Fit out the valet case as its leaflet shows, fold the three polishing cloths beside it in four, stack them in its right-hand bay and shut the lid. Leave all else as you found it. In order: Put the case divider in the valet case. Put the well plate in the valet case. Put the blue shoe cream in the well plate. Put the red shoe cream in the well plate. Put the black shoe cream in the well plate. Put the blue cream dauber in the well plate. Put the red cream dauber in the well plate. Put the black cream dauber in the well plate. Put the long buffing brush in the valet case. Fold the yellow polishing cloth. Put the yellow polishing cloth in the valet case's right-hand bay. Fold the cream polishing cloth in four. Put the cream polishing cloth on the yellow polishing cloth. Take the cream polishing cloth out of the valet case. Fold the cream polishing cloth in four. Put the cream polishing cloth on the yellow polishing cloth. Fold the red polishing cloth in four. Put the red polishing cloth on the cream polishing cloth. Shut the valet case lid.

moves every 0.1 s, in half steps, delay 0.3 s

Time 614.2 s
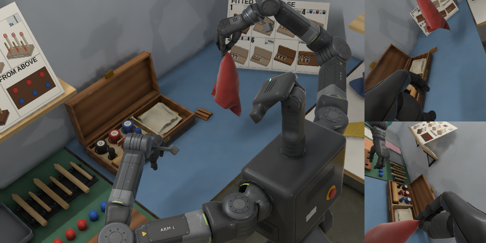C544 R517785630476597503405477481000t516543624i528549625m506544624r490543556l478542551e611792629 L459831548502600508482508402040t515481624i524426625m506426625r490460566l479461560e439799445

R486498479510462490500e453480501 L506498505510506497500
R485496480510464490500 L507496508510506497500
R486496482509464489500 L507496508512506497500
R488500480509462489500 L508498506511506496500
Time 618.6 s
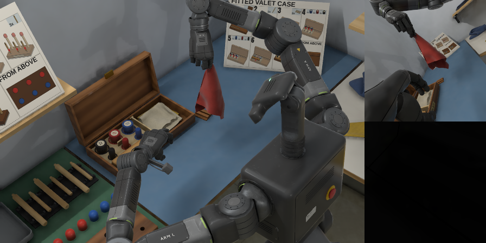C544 R502785610497597525512526404000t516543624i528549625m506544624r490543556l478542551e565763616 L466829558519587546466550420040t515481624i524426625m506426625r490460566l479461560e441809441

hold
hold
hold
hold
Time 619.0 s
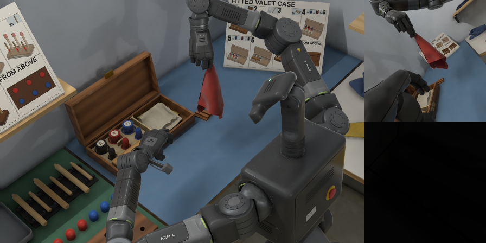C544 R502785610497597525512526404000t516543624i528549625m506544624r490543556l478542551e565763616 L466829558519587546466550420040t515481624i524426625m506426625r490460566l479461560e441809441

hold
hold
hold
hold
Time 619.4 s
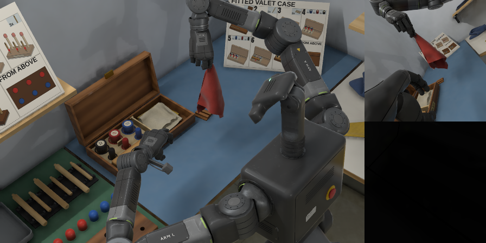C544 R502785610497597525512526404000t516543624i528549625m506544624r490543556l478542551e565763616 L466829558519587546466550420040t515481624i524426625m506426625r490460566l479461560e441809441

hold
hold
hold
hold
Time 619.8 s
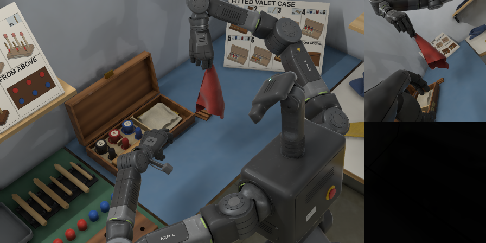C544 R502785610497597525512526404000t516543624i528549625m506544624r490543556l478542551e565763616 L466829558519587546466550420040t515481624i524426625m506426625r490460566l479461560e441809441

hold
hold
hold
hold
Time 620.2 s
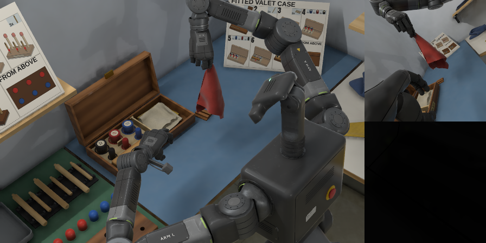C544 R502785610497597525512526404000t516543624i528549625m506544624r490543556l478542551e565763616 L466829558519587546466550420040t515481624i524426625m506426625r490460566l479461560e441809441

hold
hold
hold
hold
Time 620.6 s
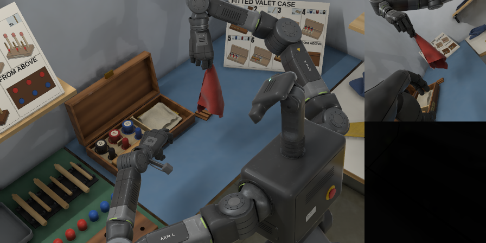C544 R502785610497597525512526404000t516543624i528549625m506544624r490543556l478542551e565763616 L466829558519587546466550420040t515481624i524426625m506426625r490460566l479461560e441809441

hold
hold
hold
hold
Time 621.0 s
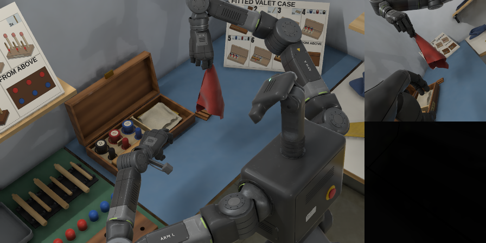C544 R502785610497597525512526404000t516543624i528549625m506544624r490543556l478542551e565763616 L466829558519587546466550420040t515481624i524426625m506426625r490460566l479461560e441809441

hold
hold
hold
hold
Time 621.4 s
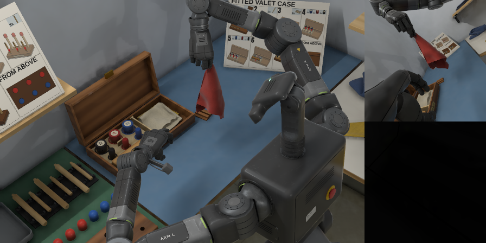C544 R502785610497597525512526404000t516543624i528549625m506544624r490543556l478542551e565763616 L466829558519587546466550420040t515481624i524426625m506426625r490460566l479461560e441809441

hold
hold
hold
hold
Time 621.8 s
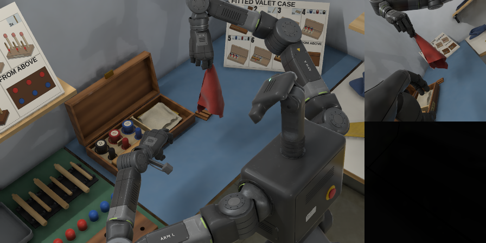C544 R502785610497597525512526404000t516543624i528549625m506544624r490543556l478542551e565763616 L466829558519587546466550420040t515481624i524426625m506426625r490460566l479461560e441809441

hold
hold
hold
hold
